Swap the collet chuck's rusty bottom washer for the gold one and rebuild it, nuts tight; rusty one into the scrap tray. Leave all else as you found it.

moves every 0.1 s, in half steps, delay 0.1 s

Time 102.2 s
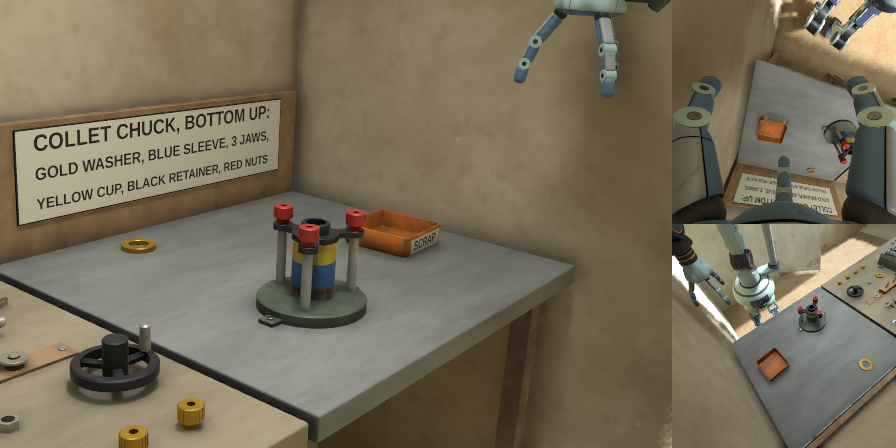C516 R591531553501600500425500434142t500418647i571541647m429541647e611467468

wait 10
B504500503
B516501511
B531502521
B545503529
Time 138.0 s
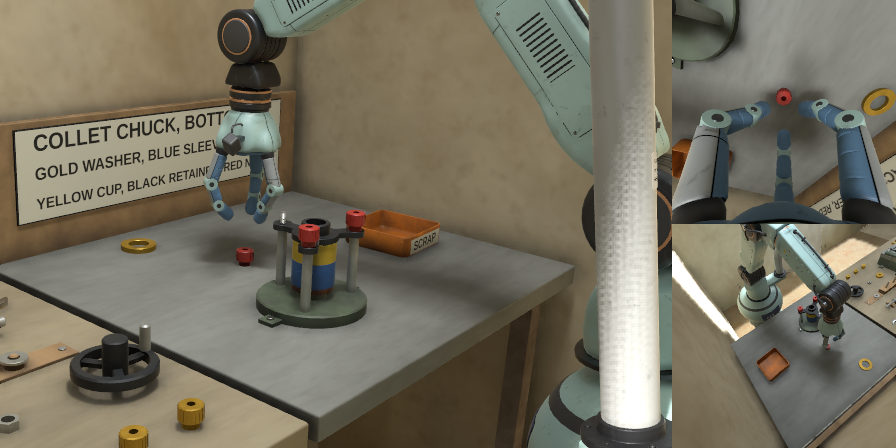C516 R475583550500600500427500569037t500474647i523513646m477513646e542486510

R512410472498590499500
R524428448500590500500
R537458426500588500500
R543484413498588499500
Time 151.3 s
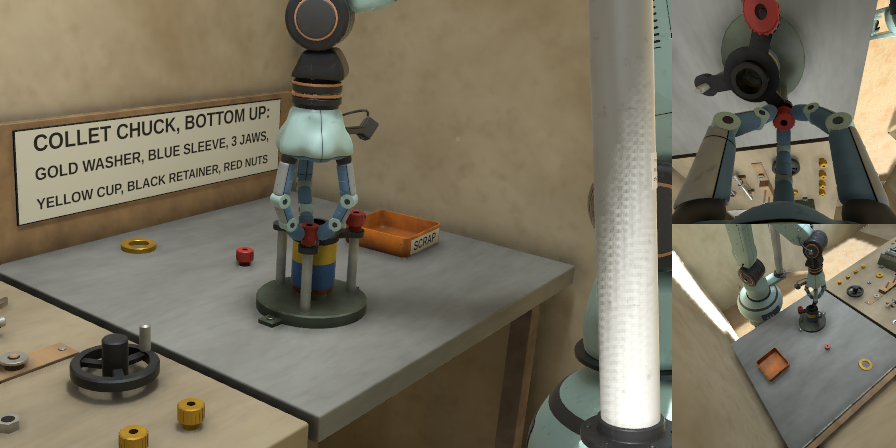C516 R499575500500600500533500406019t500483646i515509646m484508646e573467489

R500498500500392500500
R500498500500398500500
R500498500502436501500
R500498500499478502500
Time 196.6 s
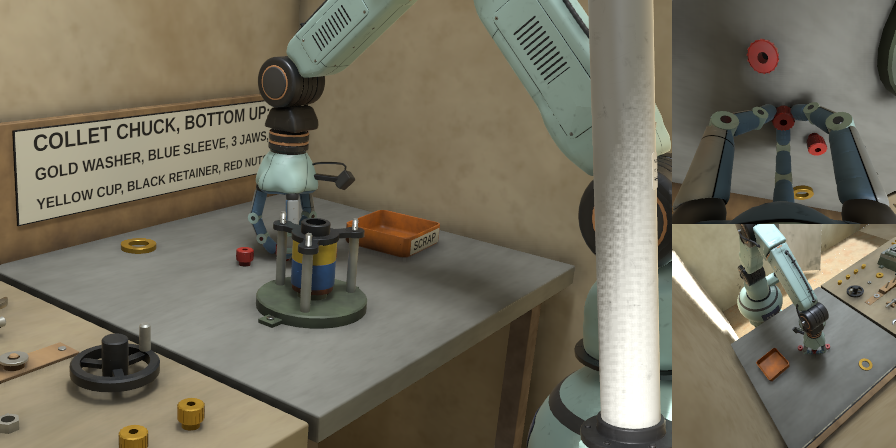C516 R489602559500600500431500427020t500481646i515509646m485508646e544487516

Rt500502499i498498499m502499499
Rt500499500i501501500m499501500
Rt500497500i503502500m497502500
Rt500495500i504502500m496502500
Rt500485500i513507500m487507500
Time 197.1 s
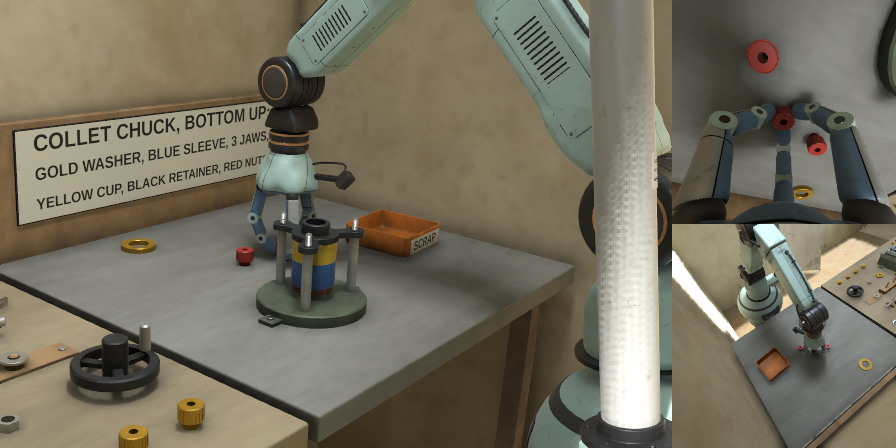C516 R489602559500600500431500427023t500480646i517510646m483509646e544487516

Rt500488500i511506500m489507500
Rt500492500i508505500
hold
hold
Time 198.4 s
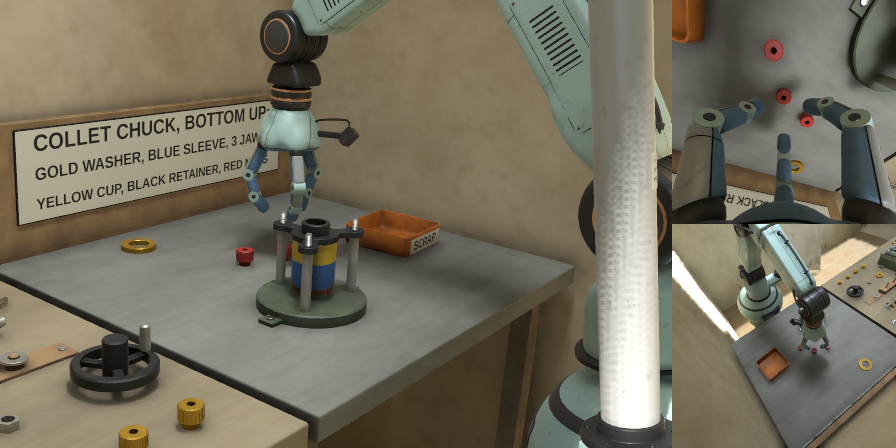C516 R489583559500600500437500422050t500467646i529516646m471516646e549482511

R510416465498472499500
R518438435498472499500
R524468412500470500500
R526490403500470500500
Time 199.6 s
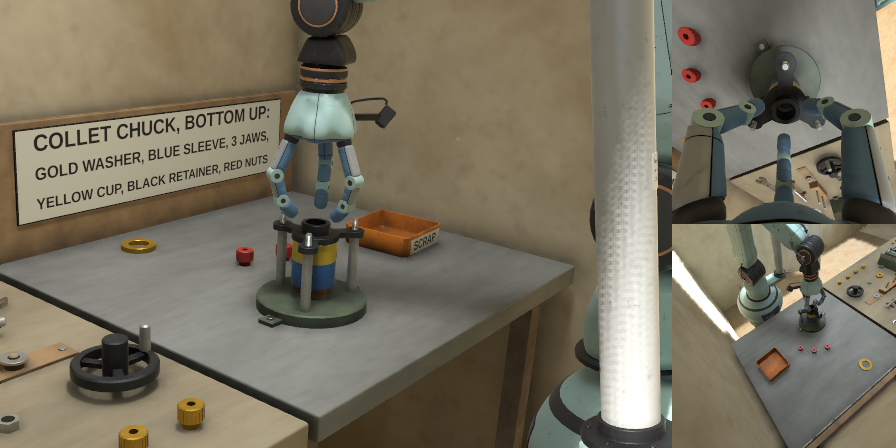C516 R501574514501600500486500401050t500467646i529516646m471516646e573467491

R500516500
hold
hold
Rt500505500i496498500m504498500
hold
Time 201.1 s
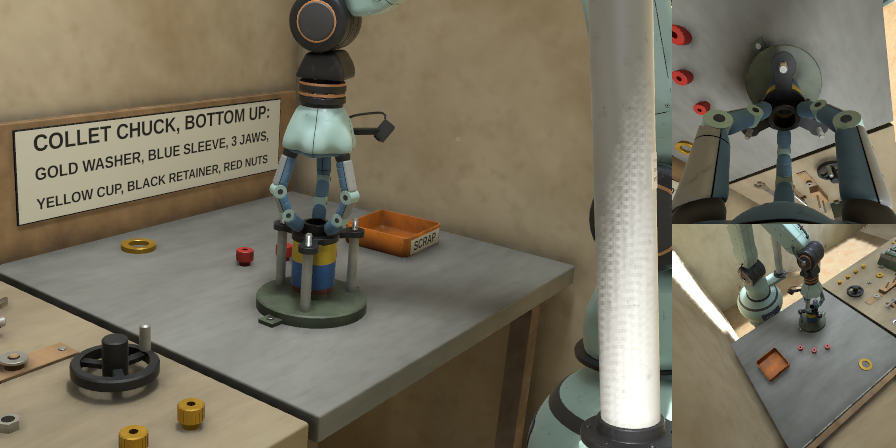C516 R501577514501600500486500401033t500476646i521513646m480512646e570468491

R500470500t500514494i482489491m517490491
R500458500t500516493i479488489m519489490
R494452501500498500500t500518492i477486487m521488488
R464456507t500519491i476486486m522488487
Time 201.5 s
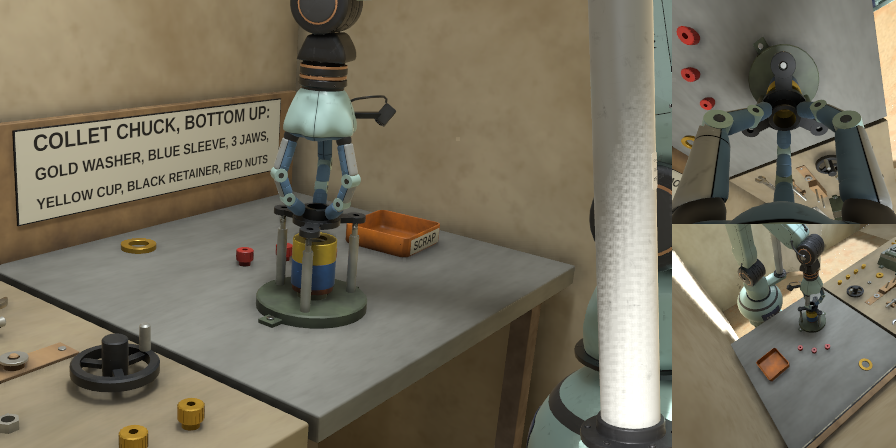C516 R501570514500600500486500401032t500476646i521513646m480511646e573467490

R429468511
R408484514
R399494515
R397498516
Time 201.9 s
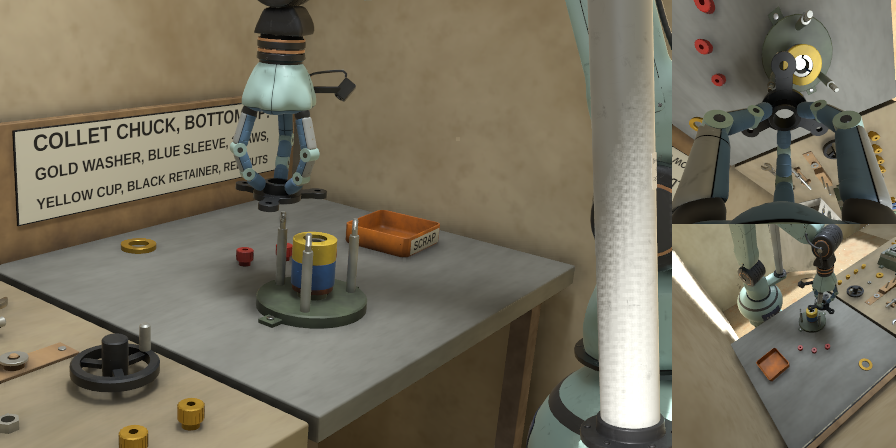C516 R482565517501600500487500401032t500476646i521513646m481511646e560472494

R397502516
R399512515
R405528514501500503500
R429556511
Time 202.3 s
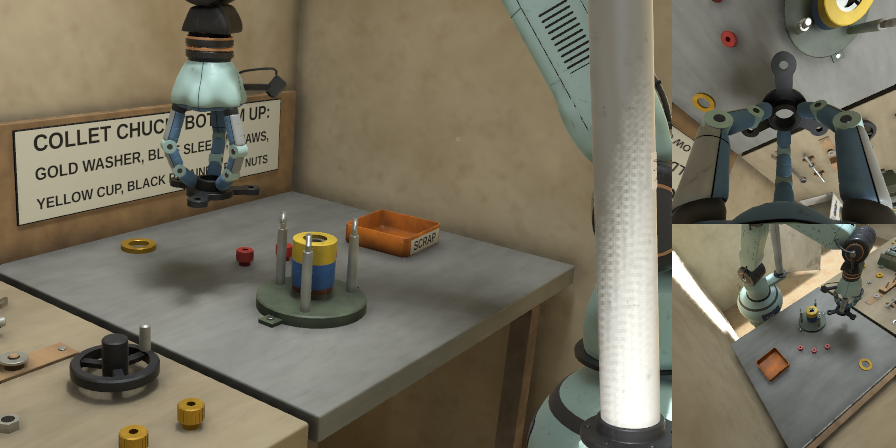C516 R462567520501600500487500401032t500476646i521513646m481511646e545479497

R458582508t500518492i476485486m522489488
R482598505
R496602502
R503588499
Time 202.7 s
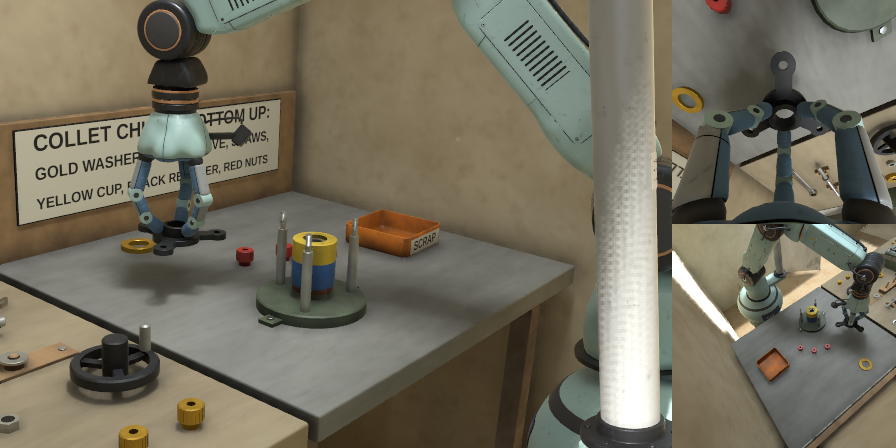C516 R454586521501600500487500401032t500476646i522513646m481511646e532490500

R503574499
R501552498
R500528500
R503510499
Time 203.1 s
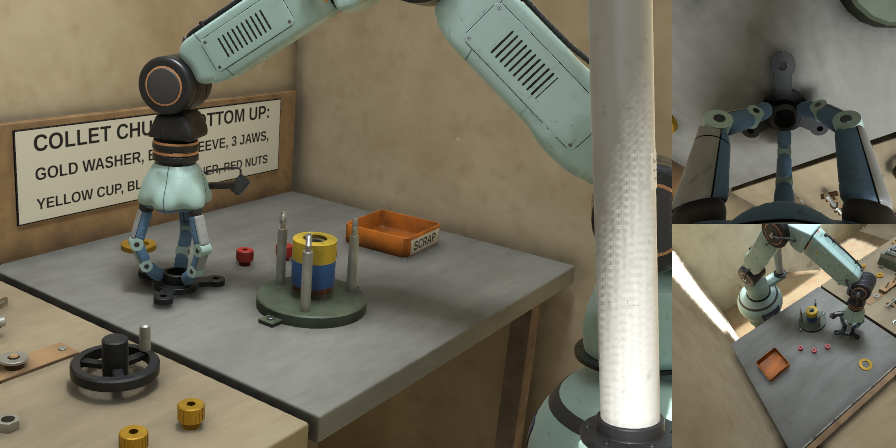C516 R454600521500600500487500401032t500476646i522513646m481511646e528495502

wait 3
R500500500t500509496i487492494m511494495
Rt500501500i499500500m501500500
Rt500498500i502501500m498501500
Rt500496500i503502500m497502500
Rt500489500i509505500m490505500
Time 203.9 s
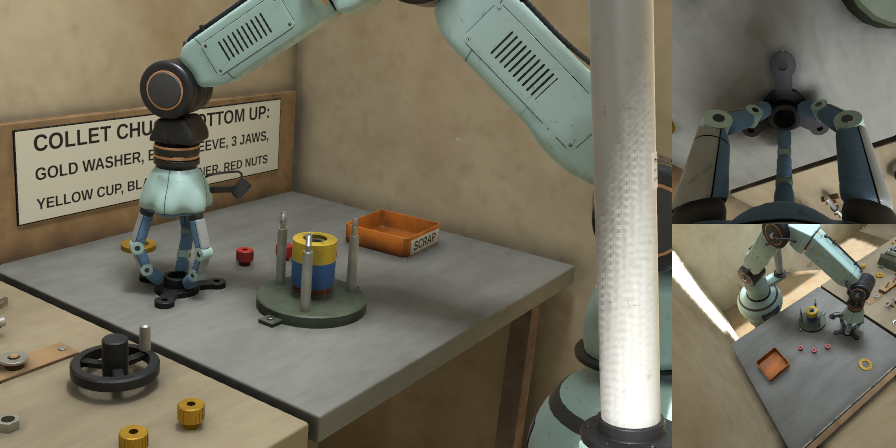C516 R454601521500600500487500401036t500474646i523514647m479513646e527495502

Rt500479500i518510500m481511500
Rt500484500i514508500m484509500
Ri509505500
Rt500498500
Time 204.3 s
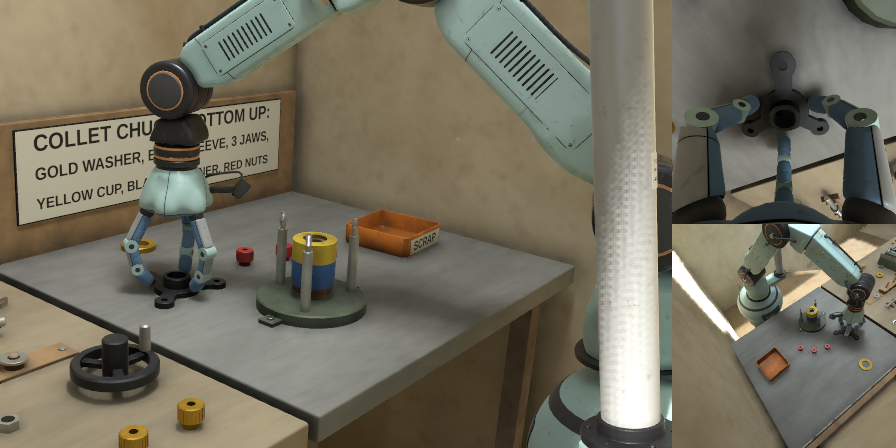C516 R454601521500600500487500401068t500457646i536521647m465521646e527495502

Rm499500500
hold
hold
R500486500
R500462500
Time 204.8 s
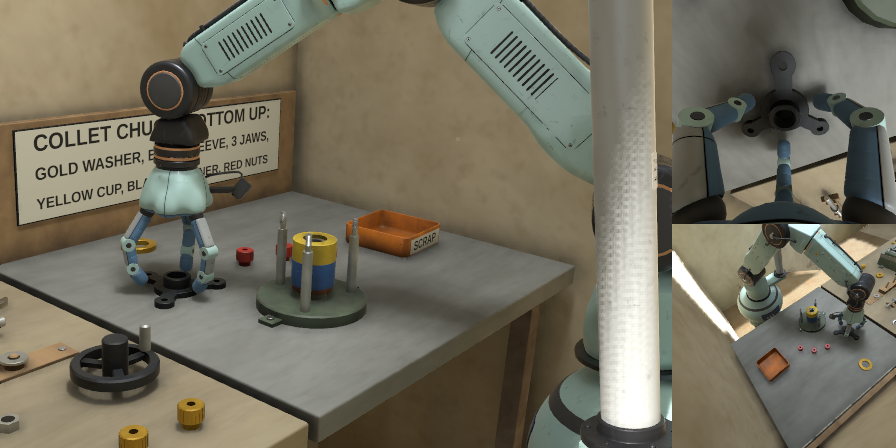C516 R454601521500600500487500401074t500455646i539523647m461522646e527495502

R500434500
R500412500
R504400498
R511398498
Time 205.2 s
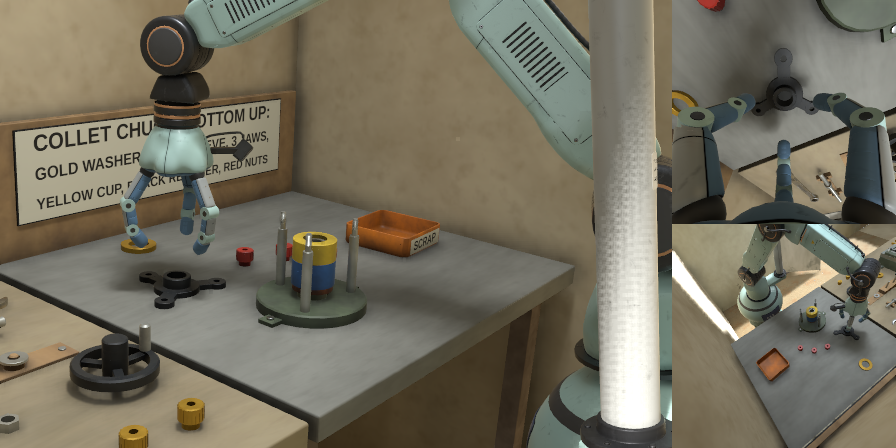C516 R455582521500600500487500401074t500455646i539523647m461522646e534489500

R535410495
R565432491
R588458486
R601482485
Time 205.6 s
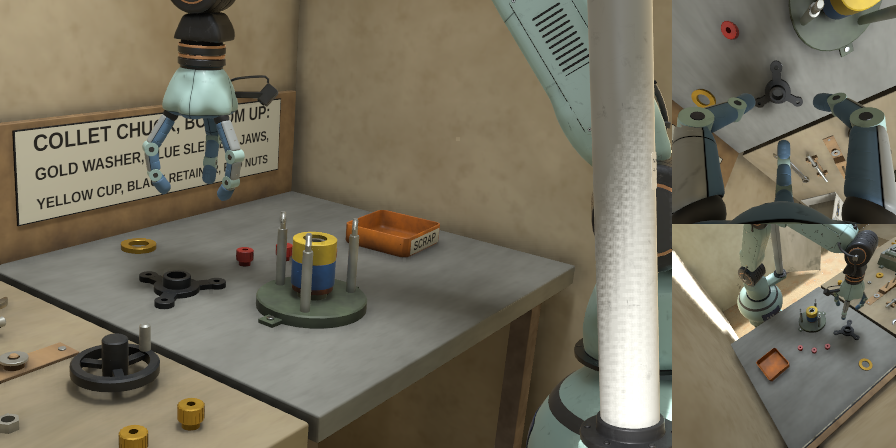C516 R467567519499600500487500401074t500455646i539523647m461522646e548478497

R603496484
R606500484
R603504484
R601512485
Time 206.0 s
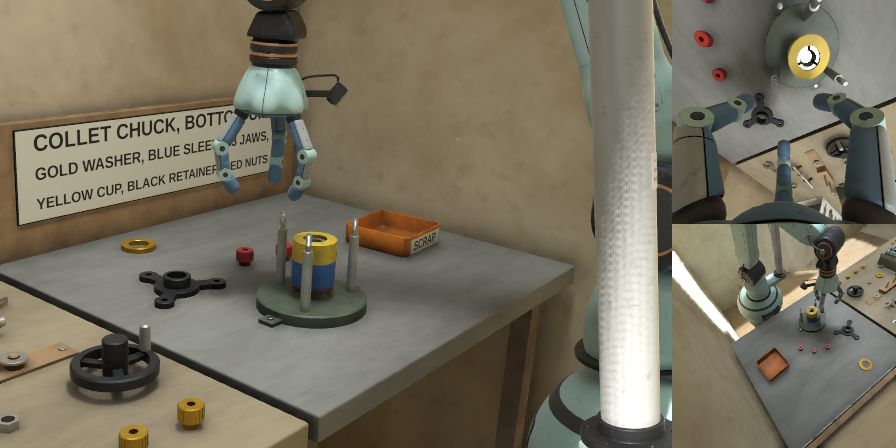C516 R490566515499600500487500401074t500455646i539523647m461522646e567469492

R577538488
R538574495
R510594500
R500590500
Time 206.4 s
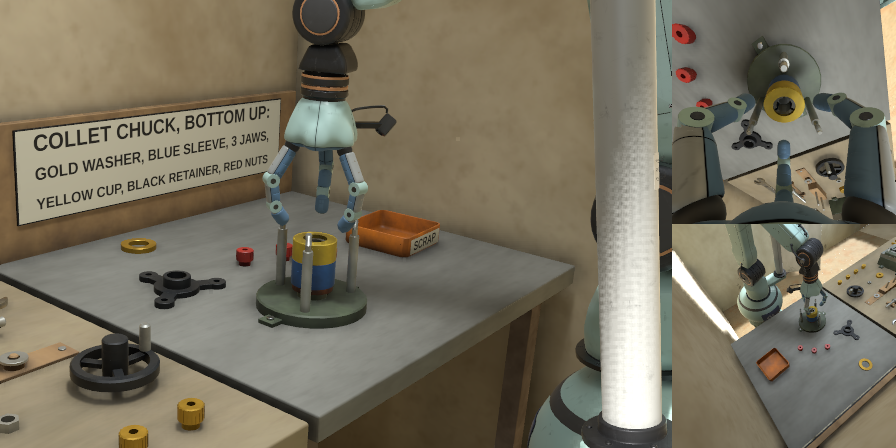C516 R501578514500600500487500401074t500455646i539523647m461522646e572467491

R500570500
R500546500
R500524500
hold
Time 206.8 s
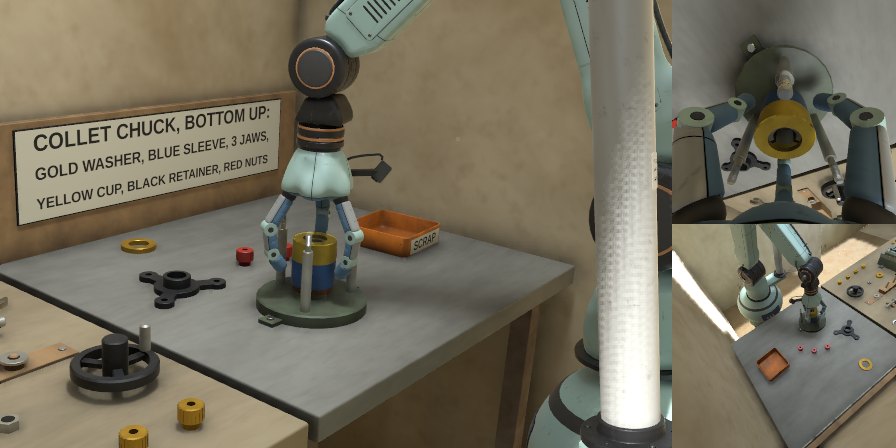C516 R501591514500600500487500401074t500455646i539523647m461522646e563470494

R500502500
hold
hold
Rt500512500i490494500m510494500
hold
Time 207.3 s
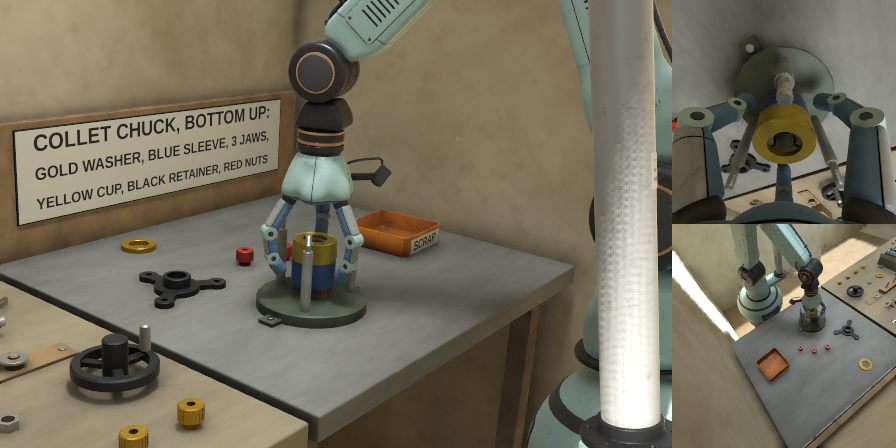C516 R501592514500600500487500401071t500457646i538522647m462521646e562471494

Rt500512500i489494500m510494500
Rt500503499i495497498m505498499
Rt500511497i486491495m514492496
Rt500520492i474485488m525486489
Rt500526490i468482484m531482484
hold
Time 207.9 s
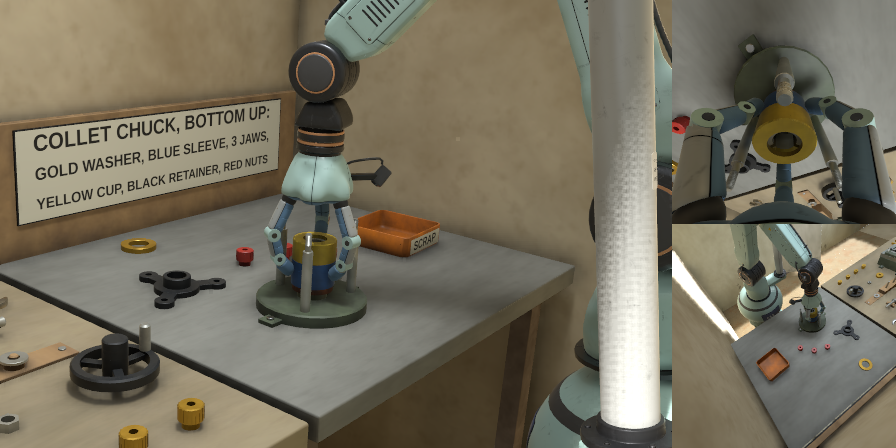C516 R501592514500600500487500401052t500467646i530517646m471516646e562471494

Ri469482484
hold
R500490500
R500478500
R500456500
R500434500
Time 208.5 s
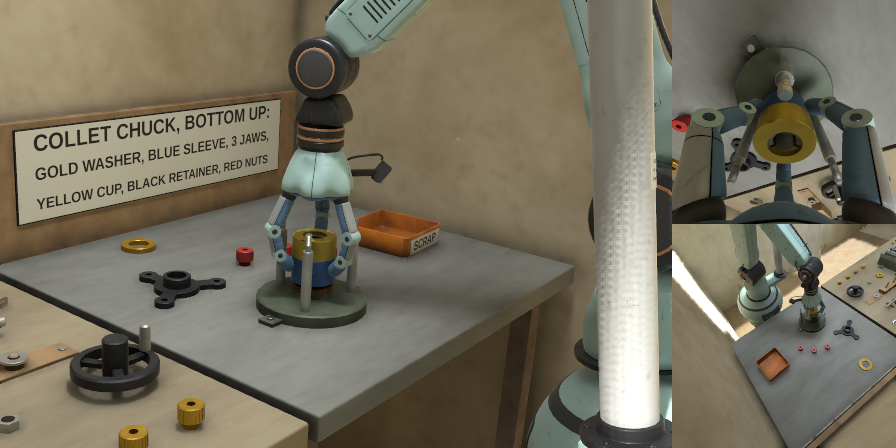C516 R501590514500600500487500401051t500467646i529518646m471516646e563470494

R500408500
R500390500
R514400512
R538426533
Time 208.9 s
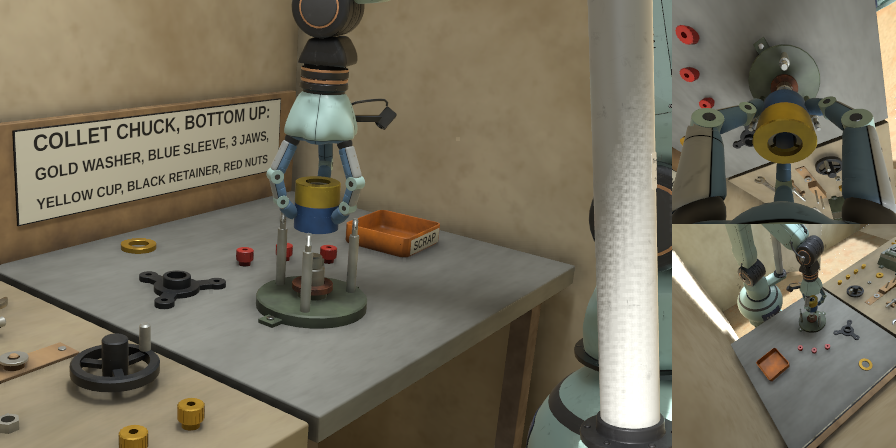C516 R501570514500600500487500401051t500467646i529518646m471516646e573467490

R559454555
R574478569t500524490i470480484m530484484
R581494573
R581500573
